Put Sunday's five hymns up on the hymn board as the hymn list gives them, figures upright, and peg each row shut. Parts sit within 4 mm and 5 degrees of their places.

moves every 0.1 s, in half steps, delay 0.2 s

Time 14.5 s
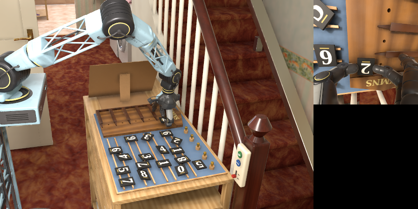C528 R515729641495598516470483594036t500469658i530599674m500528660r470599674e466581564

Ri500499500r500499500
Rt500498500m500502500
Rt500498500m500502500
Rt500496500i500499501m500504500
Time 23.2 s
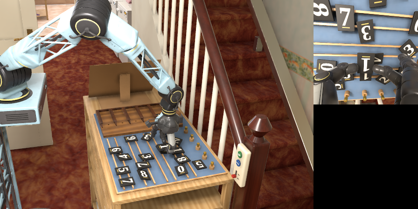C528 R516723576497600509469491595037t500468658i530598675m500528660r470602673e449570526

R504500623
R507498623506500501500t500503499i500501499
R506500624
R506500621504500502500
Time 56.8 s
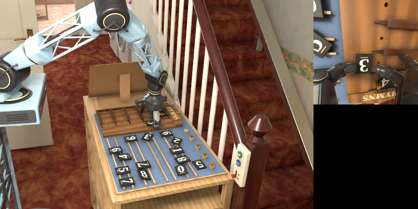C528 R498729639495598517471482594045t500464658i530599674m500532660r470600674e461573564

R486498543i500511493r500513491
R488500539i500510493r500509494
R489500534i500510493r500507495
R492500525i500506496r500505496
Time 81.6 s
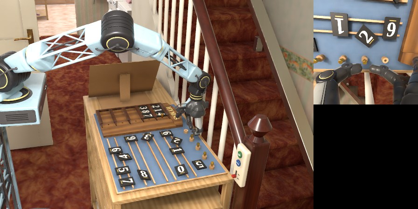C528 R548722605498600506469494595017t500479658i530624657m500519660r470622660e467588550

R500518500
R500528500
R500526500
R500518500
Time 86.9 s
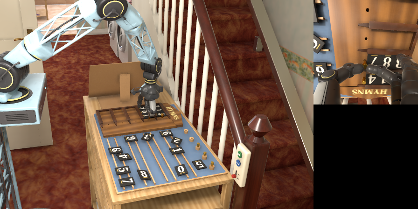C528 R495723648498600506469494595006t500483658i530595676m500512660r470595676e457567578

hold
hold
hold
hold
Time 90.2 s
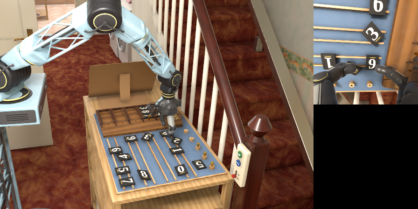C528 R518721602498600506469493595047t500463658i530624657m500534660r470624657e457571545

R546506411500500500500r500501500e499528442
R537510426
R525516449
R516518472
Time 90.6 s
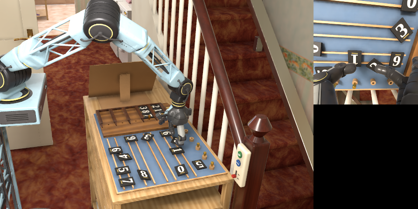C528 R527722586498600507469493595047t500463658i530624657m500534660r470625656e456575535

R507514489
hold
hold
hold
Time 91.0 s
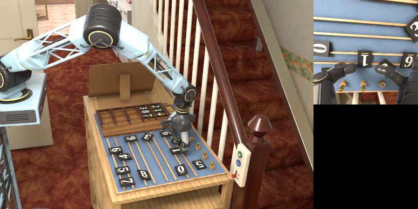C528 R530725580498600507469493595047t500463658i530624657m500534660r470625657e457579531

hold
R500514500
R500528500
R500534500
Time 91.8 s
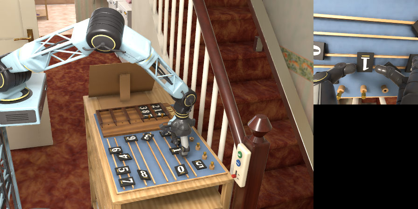C528 R530732580498600506469493595047t500463658i530624657m500534660r470625657e460583532

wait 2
Rt500501500m500498500
Rt500504500m500495500
hold
Rm500495500
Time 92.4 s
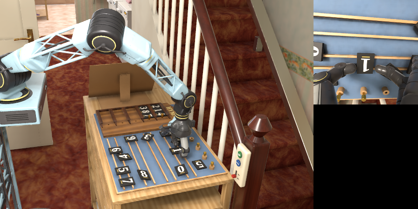C528 R530732580498600506469493595046t500464658i530624657m500533660r470625657e460583532

Rt500504500m500495500
Rt500506500m500495500
Rt500501500m500499499
Rt500502499i500498502m500496498r500498501
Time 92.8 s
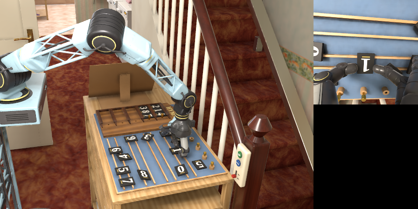C528 R530732580498600506469493595038t500467658i530624657m500528660r470625657e460583532

Ri500493506m500494497r500495504
Rt500503499r500493506
R500500500t500504499i500492506m500493498r500492506
Ri500492506m500492497r500492506
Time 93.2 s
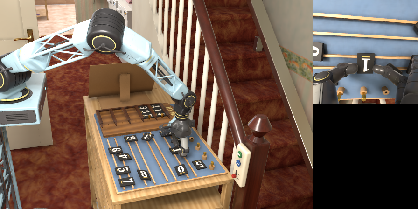C528 R530732580498600506469493595037t500468658i530621660m500528660r470622659e460583532

Rt500505498i500492506m500491497r500492506
Ri500492505r500492505
R500496500i500492505m500492497r500492505
R498490501i500492505m500493497r500492505
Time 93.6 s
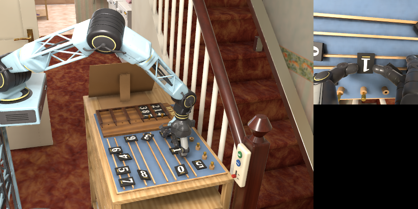C528 R530732580498600506469493595037t500468658i530613666m500528660r470614666e460583532

R495474504t500504499i500492505r500492505
R487460513503500500500i500492504m500493498r500492505
R467456535i500495502m500494498r500493504
R446466557504500502500i500497501
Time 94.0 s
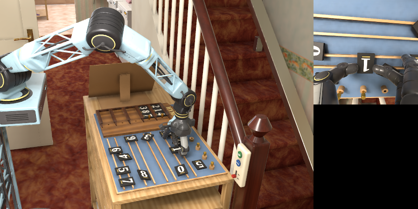C528 R530729581498600507469493595037t500468658i530602673m500528660r470603672e458580532

R433480576504500502500i500499501r500498501
R428492579504500502500e491470528
R425498582504500502500
R424500580505500503500i500500499r500501499
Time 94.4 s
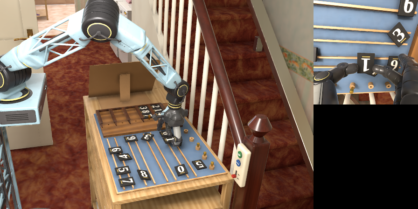C528 R520723590498600509469491595037t500468658i530598675m500528660r470598675e455573536

R425500582505500503500i500501499
R425500582505500503500
R425498582504500502500
R425500579504500502500
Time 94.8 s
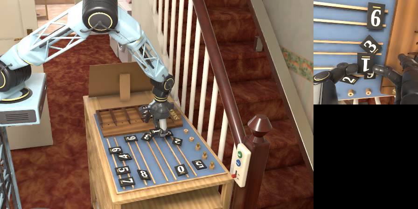C528 R503723609496599512469487594036t500468658i530598675m500528660r470599675e454566546

R432502571506500501500
R443506560505500503500
R460508543504500502500
R474510529
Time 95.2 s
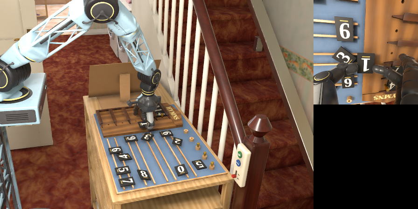C528 R488723625496599515470485594036t500468658i530599674m500528660r470599674e453562557

R486508514
R494502505501500502500
hold
hold
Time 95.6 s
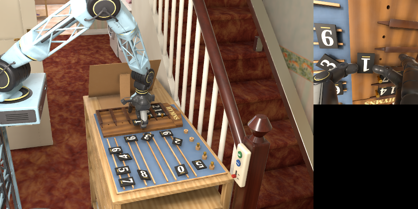C528 R483725630495599516470483594036t500468658i530599674m500528660r470599674e453562560

R503512503
R502524506
R501526504
R498518501t500503499m500496498r500501500
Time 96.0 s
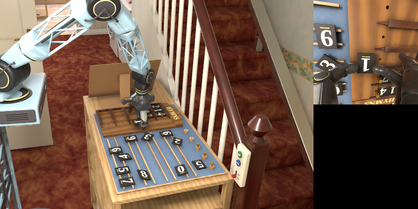C528 R484725630495599516470483594036t500468658i530599674m500528660r470599674e454563560

Rt500501500m500498500r500501500
Rt500499500m500501500r500499500
Rr500499500
Rt500498500m500502500
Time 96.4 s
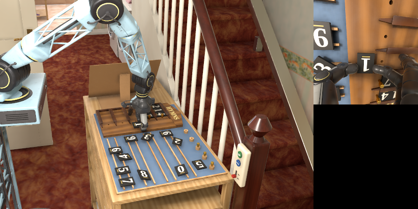C528 R484729630495598516470483594037t500468658i530599674m500528661r470600674e456565562

Rt500498500m500502500
Rt500496500m500504500
Rt500497500
Rt500498500
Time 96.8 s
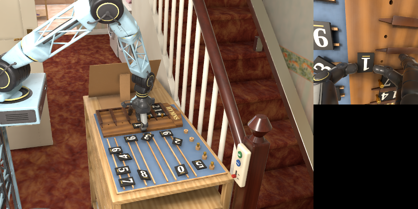C528 R484729630495598516470483594040t500467658i530599674m500530661r470600674e456565562

hold
hold
R498500504
R496498508
R493498513
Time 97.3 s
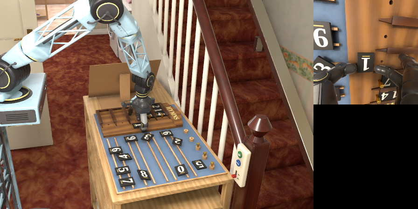C528 R484729631495599516470483594045t500464658i530599674m500532661r470600674e456565562

R487500516
R482500522i500507496r500507497
R480500532i500513492r500512493
R482500541i500514492r500512493
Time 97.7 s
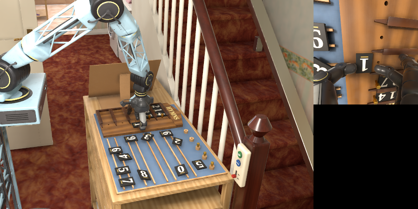C528 R481729634495599516470483594045t500464658i530600674m500532661r470601673e456564565

R486500543t500501500i500513492r500513491
R488498539i500511492r500511492
R490498532i500508494r500510493
R491500523i500506495r500506495
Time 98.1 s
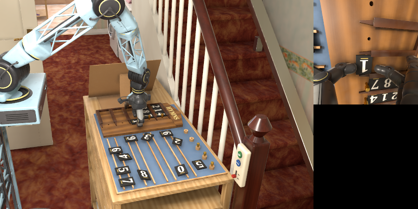C528 R478729642495599516470483594045t500465658i530616664m500532661r470616664e455564573

R495500517i500504497r500504497e502504506
Ri500502498r500502498
R498500501i500503497r500502498
hold
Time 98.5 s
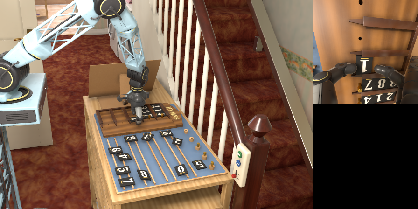C528 R477729646495599516470483594044t500465658i530622660m500532661r470624658e456564575

Ri500504496r500504496
R502498499r500505496
R502488499t500496503m500504503
R503478495t500495506m500507506
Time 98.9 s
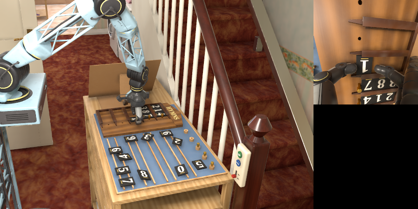C528 R477729646495599516470483594044t500465658i530621660m500532661r470621660e456564575

R514470476500500497500
R526470453
R541478423499502496500t500499501
R551490404499504496500
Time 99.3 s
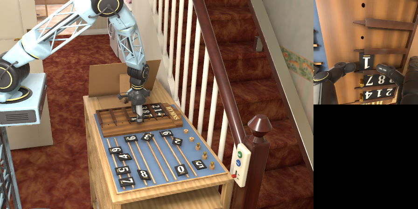C528 R479724641496599516470483594056t500460664i530621660m500539666r470625657e453561570

R558498396499504493500
R558500394499504493500
R556500395499504493500t500499500
R556500395498504494500
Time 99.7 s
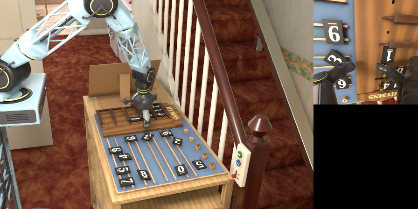C528 R491722621501599516471485595056t500460664i530621660m500539667r470625657e451560556

R558500396496504493500t500499501
R558500396498504491500e488508435
R556500398498504491500e487512433
R555500393498504491500
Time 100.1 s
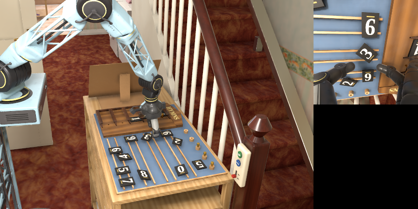C528 R503722600506599515473487596057t500459665i530621660m500539667r470625657e449561542

R556500395496504493500
R558500396496504493500
R558500396498504491500
R556500395498504491500
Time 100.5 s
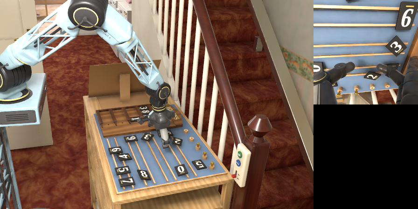C528 R514722579511598513475490596058t500459665i530621660m500539667r470625657e446564529

R555500396498504491500
R554502399498504491500
R550504410
R542504425498502494500
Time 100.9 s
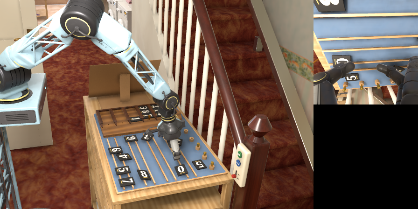C528 R526723558517598512477492597058t500459665i530621660m500539667r470625657e443569517

R528508449498502494500
R518510468498502494500
R509508485
hold
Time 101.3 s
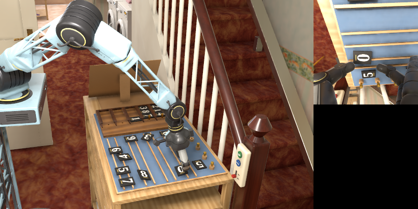C528 R532724546520597511478493597058t500459665i530621660m500539667r470625657e443573511

R500500500499500498500
hold
hold
R498512501
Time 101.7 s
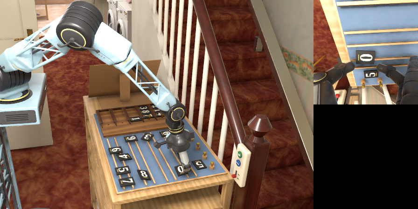C528 R533725545521597511478494597058t500459665i530621660m500539667r470625657e443574511

R500524503
R500530503
R501524502
R500516500
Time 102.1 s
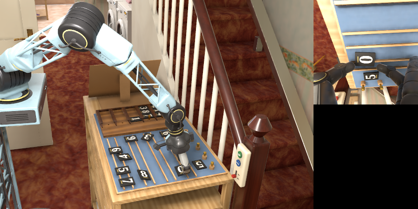C528 R533729545521597511478494597058t500459665i530621660m500539667r470625657e445575512

R500510500t500502497i500503497m500498497
R498508501t500505493m500494493
R498508501
R500506503m500495496
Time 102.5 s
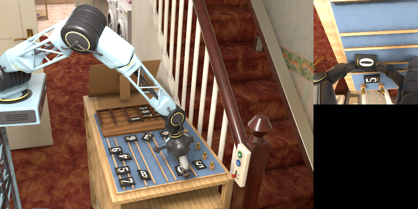C528 R533731545522597510478495597053t500461662i530621661m500537664r470625657e446576513

Rt500500501m500499500
R500502500t500498505i500503497m500496500r500498502
Rt500501505i500499500m500494499r500494505
Ri500496503r500493506
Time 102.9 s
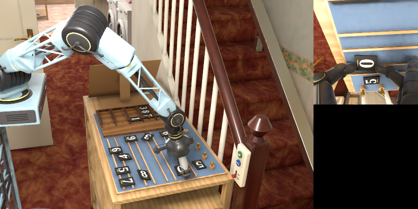C528 R533732545522597510478494597049t500462659i530620661m500535661r470625657e447577513

Rt500503500m500494497r500493506
Rr500493506
Ri500502498r500495504
Rr500498501
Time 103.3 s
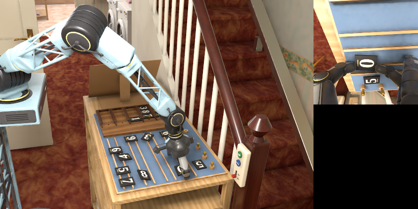C528 R533731545522597510478495597050t500462662i530613667m500535661r470618663e446577513

R500500500
R500494503r500499500e496500493
R497478505501508502500r500496503e493484504
R491462515500518503500t500504498i500505496m500494498r500493504e491464523
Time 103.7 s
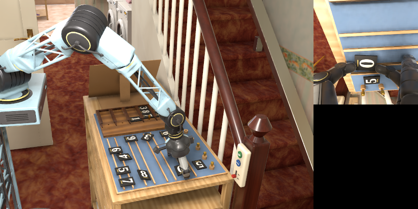C528 R533731545522597510478495597049t500462661i530610669m500534660r470614665e446577512

R476458540501530504500t500505497i500504497m500493498r500493505e496444558
R461464566501536504500t500506497i500502498m500492498r500494504e501436587
R450478584501542507500i500501499r500492504
R445490591501544507500i500501500r500494503
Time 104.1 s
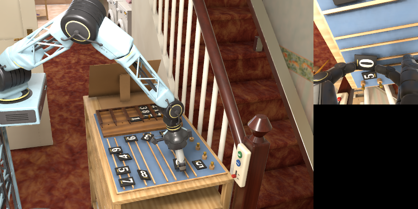C528 R529724553521598507497493600049t500462661i530609670m500534660r470607670e445567523

R443498595504546507500i500502499r500495503
R439498596504546507500r500494503
R439498596504546507500
R439498599504546507500
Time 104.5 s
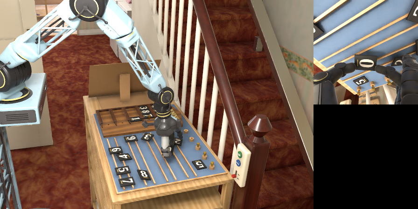C528 R517723571517598503529492595049t500462661i530609670m500534660r470600674e447557547

R440500598505548506500
R440500598505548506500
R440500598505546506500
R439500596507546505500
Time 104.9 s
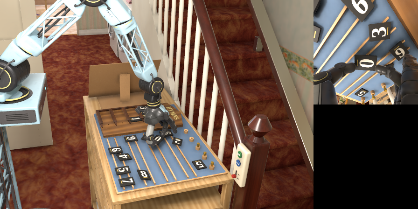C528 R504723591514599501560491580049t500462661i530609670m500534660r470596676e445551570

R439500596508546504500
R439502596508544504500
R445502588507542505500
R454504573507540505500
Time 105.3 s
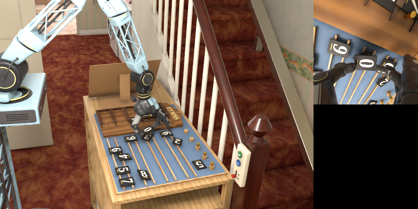C528 R493723608511599501580490558049t500462661i530609670m500534660r470596676e442549584

R466508553507534502500
R478510533506526501500
R488508517
hold
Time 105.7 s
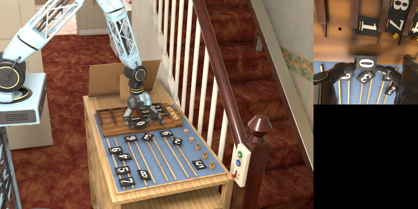C528 R484725622510599503594490533049t500462661i530609670m500534660r470596676e437548600

R500500500500500500500
R502500499
hold
hold
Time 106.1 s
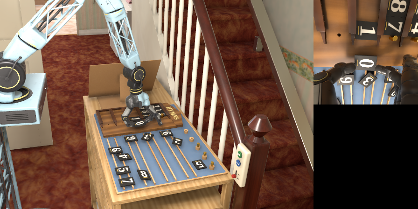C528 R484725623510599503595490531049t500462661i530609670m500534660r470596676e437549600

R498508501
R497520503
R497524503
R500520500
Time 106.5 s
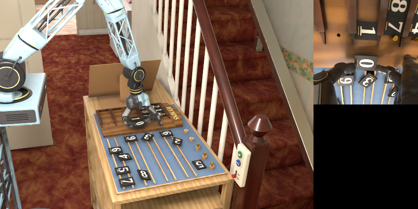C528 R483727623510599503595490531049t500462661i530609670m500534660r470596676e438550601

R500510500
R500504500i500499501m500494499r500499500
Rt500502499i500499500m500497499
R500498500t500499501i500499500m500499500r500501500
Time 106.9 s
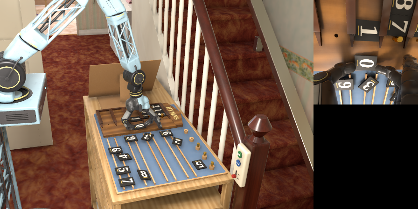C528 R483729623510599503595490531049t500462660i530609670m500535661r470596676e440552603

R500496500t500498502i500501499m500500501r500501500
Rt500498503m500501502
Rt500497504i500506496m500503505r500505498
Rt500499502i500514490m500504505r500516491
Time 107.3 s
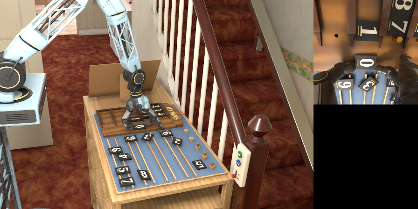C528 R483729623510599503595490531051t500461662i530603673m500535662r470596676e440552602

Ri500513491r500517490
R500500500r500515491
R500492500t500500499i500506496r500510493
R500484500t500499499i500505496
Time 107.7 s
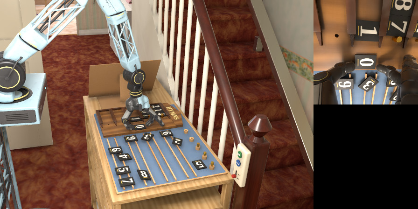C528 R483729623510599503595490531055t500461664i530612668m500539667r470611668e440551602

R500476500502484499500t500498500i500506495r500504496
R498476501502466499500t500500499i500509492m500498498r500508493
R499484498500446497500t500505494i500508493m500495493r500507494
R500494500500430497500t500505494
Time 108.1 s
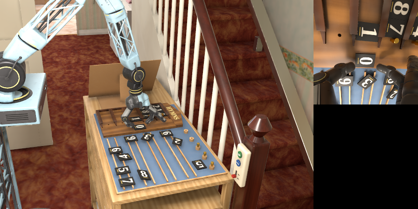C528 R483725624510599505590489541056t500459664i530619662m500539666r470619661e438548598

R501500502502418499500m500496496
R503500500503416500500m500498499
R502500499504416499500
R498500501504416499500t500498504m500498499
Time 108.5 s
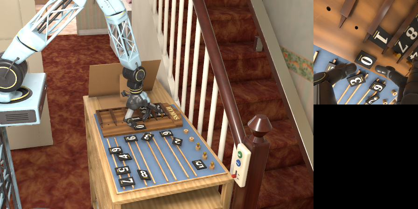C528 R483724624508599509562488578046t500465657i530625657m500534660r470625657e441549589

R498502501504418502500t500500503i500497503m500495498r500496503e536538388
R501502502504420502500t500501501i500500499m500499500r500499500
R503506500504428502500t500501499i500499500m500499500
R501512502504440502500t500501498i500501499m500503501r500503498
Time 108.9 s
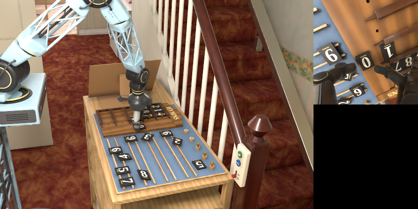C528 R483724625500599515500485599043t500464659i530624658m500530659r470622659e449556564

R500520503504460502500t500501499i500505496r500502499
R501524502501482502500i500505496
R498522501
R498516504500500500500
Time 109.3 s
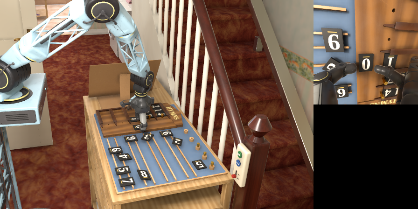C528 R483726625495598517470483594044t500465658i530623658m500532660r470626656e453563555

R496510508r500501499
R494504515
R490500529
R487498541r500502498
